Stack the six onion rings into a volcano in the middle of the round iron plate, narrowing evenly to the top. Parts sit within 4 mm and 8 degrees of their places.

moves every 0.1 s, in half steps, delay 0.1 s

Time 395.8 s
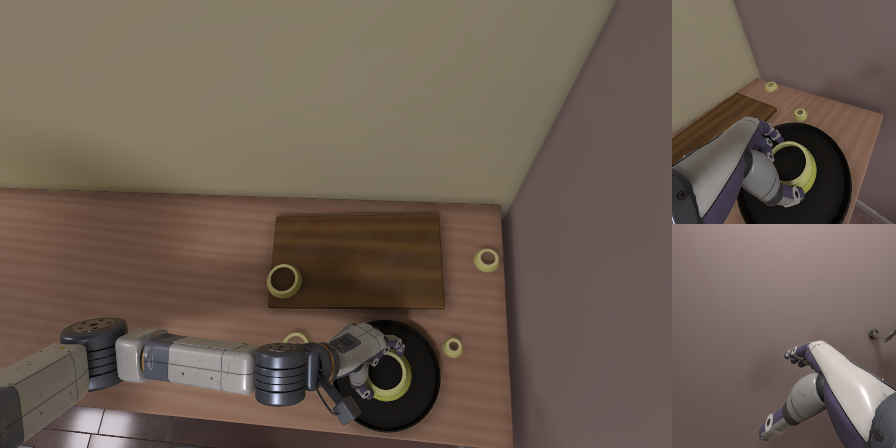C566 R475594137565508575576492435096t515488623i521606624m504606625r487607622l472604602e406671097 L501705273533591474438499421053t515500624i515407625m506456567r490459561l478460555e388677277

Lm500500506r500502503
L500498500r500500502l500500502
L500488500m500500502r500500502
L496476502m500500501
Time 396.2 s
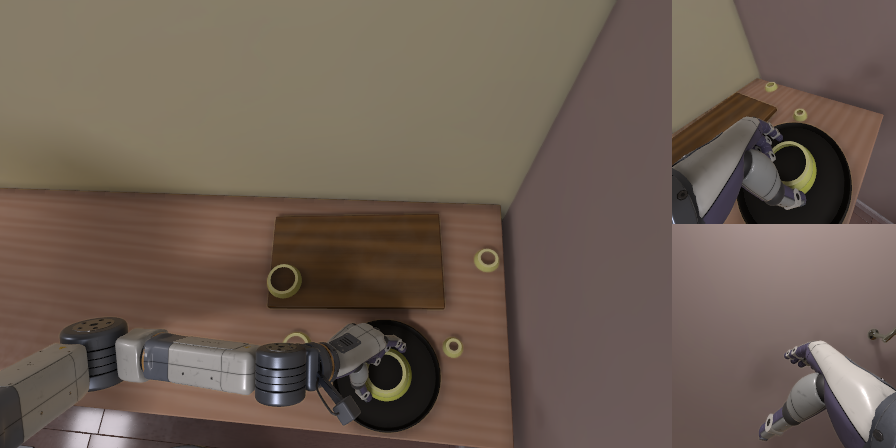C566 R475594137565508575576492435096t515488623i521606624m504606625r487607622l472604602e406671097 L501704273533591474438500421057t515502624i515404625m506456573r490460564l478460558e388677277

L485468512500496500500r500500502l501501502
L469468528500492500500
L449476544500490500500
L435486556500488500500e438484513
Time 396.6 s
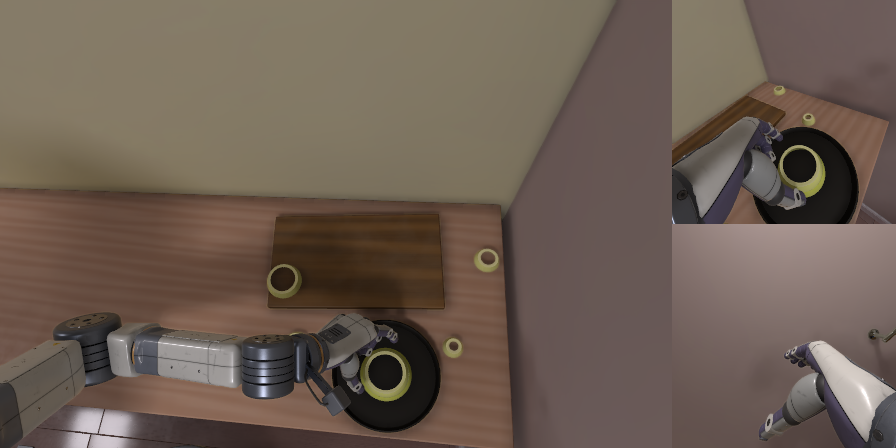C566 R475594137565508575576492435096t515488623i521606624m504606625r487607622l472604602e406671097 L495698278534591476442500418057t515502624i515404625m506456574r490460566l479461559e383675279

L426492563501484503500e431484509
L426494563502482501500e432486500
L426498563502480501500e432486496
L424498566501480503500
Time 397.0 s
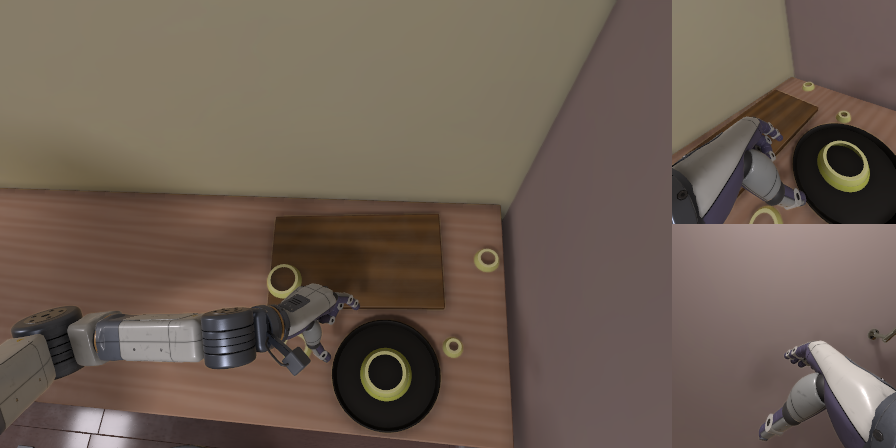C566 R475594137565508575576492435096t515488623i521606624m504606625r487607622l472604602e406671097 L481697290536591480451500413057t515502624i515404625m506456574r490460566l479461560e372673280

L425496564501480503500
L425498564502480501500
L426500563502482501500
L429502562502484501500e445478490
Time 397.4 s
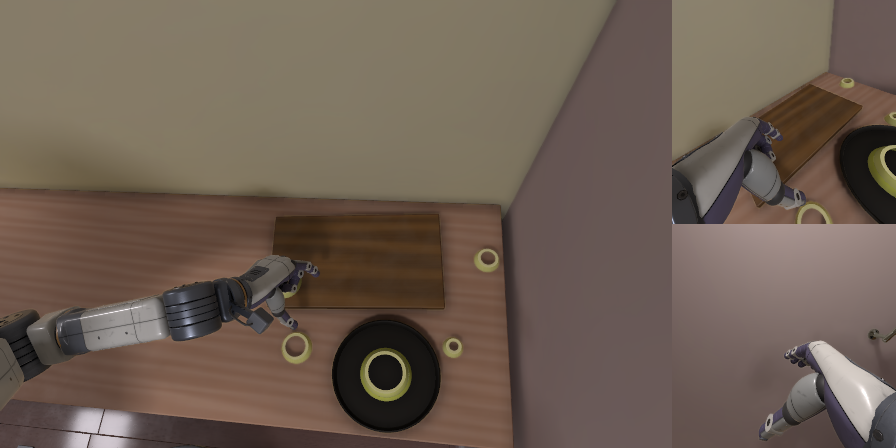C566 R475594137565508575576492435096t515488623i521606624m504606625r487607622l472604602e406671097 L463696306538592486466500406057t515502624i515404625m506456574r490460566l479461560e355669276

L439506554502488501500e453478492
L450508542502492501500e465484492
L471508524e478490494
L489504510500498500500
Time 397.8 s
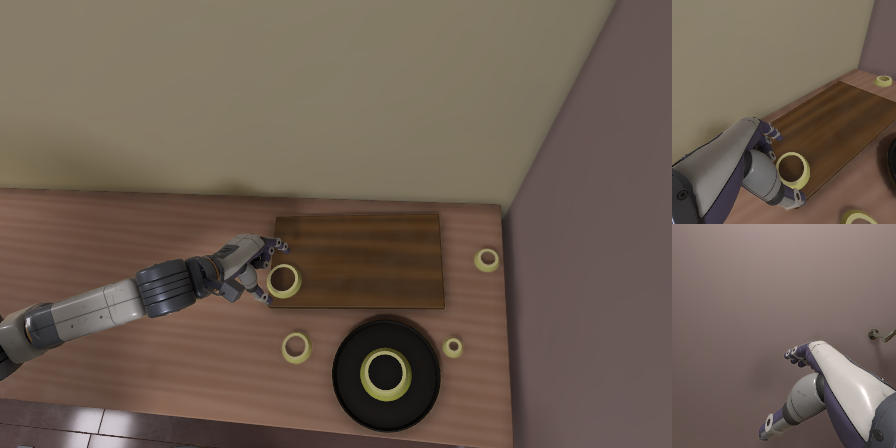C566 R475594137565508575576492435096t515488623i521606624m504606625r487607622l472604602e406671097 L452697315538592490472500404057t515502624i515404625m506456574r490460566l479461560e348666275

hold
hold
hold
L506520499t500495500i500506500
L509540496
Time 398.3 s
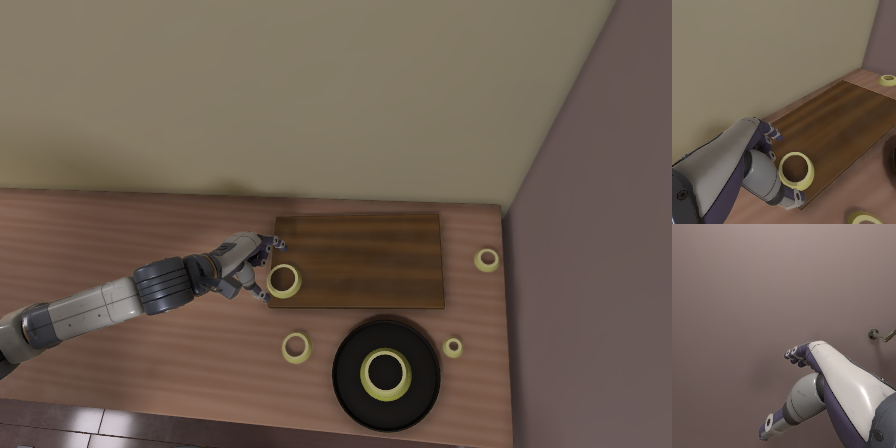C566 R475594137565508575576492435096t515488623i521606624m504606625r487607622l472604602e406671097 L452698316538592490473500404057t515502624i515404625m506456574r490460566l479461560e347666274

L508544498t500495500i500505500
L506534499t500496500i500504500
L501522498t501494500i501507500m500500497r500500498l500500498
L498510499t500499500i501500500m500500501r500499500l500500501
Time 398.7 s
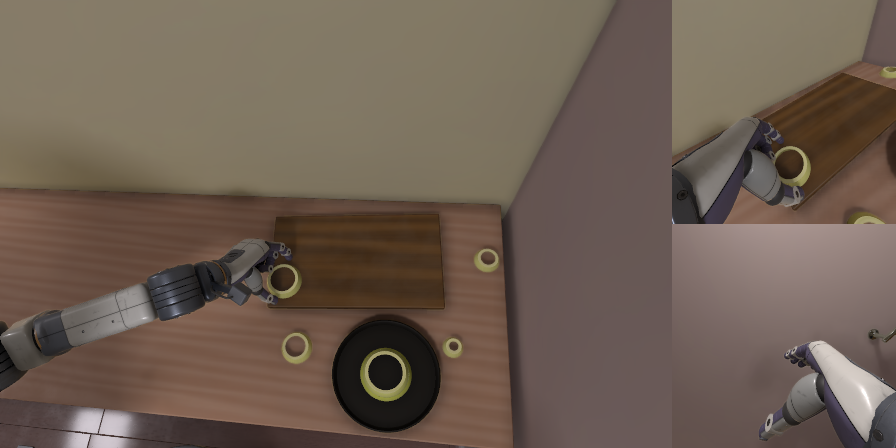C566 R475594137565508575576492435096t515488623i521606624m504606625r487607622l472604602e406671097 L454706315538592489473500404047t515495624i515412625m506456574r490460566l479461559e349668272

Lt500501500i500498500m500500501l500500501
L500500500l500500501
hold
Lt500501500
Lt500496500i500506500
